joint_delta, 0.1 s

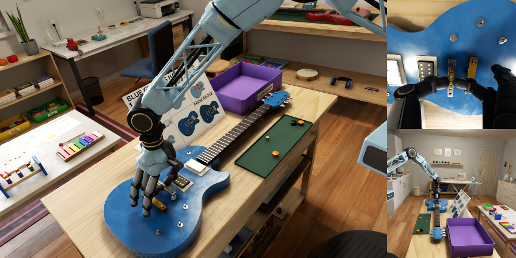R joints -55 53 -6 83 7 44 -55, 554 603 78, 1 1 -100, -19 98 1, 7, tips 0 -17 158, 30 98 175, 0 13 160, -30 99 175. Torso joints 563. Camera -12 812 698, 70 -43 -57, -59 -80 -12

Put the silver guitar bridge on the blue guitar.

R501507502501500491500493t500504498i500501500m500495497r500500500
